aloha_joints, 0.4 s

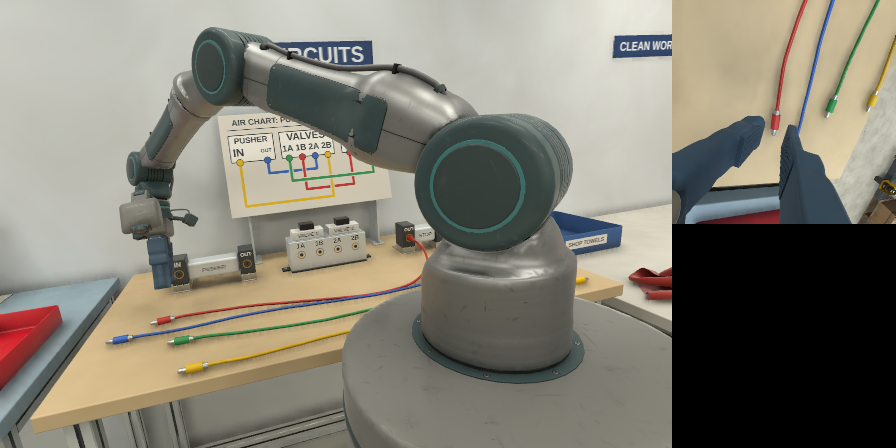R joints -49 61 58 12 76 -56, 426 532 947, -32 -7 -95, -93 -18 33, 24. Torso joints 247. Base. Camera -332 178 1230, 97 -3 -24, -5 -100 -8
[-0.856, 1.068, 1.016, 0.206, 1.326, -0.984, 0.27, 0.247, 0.000, 0.000, 0.000]

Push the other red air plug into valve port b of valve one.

[-0.862, 1.085, 1.009, 0.208, 1.321, -1.012, 0.27, 0.247, 0.000, 0.000, 0.000]
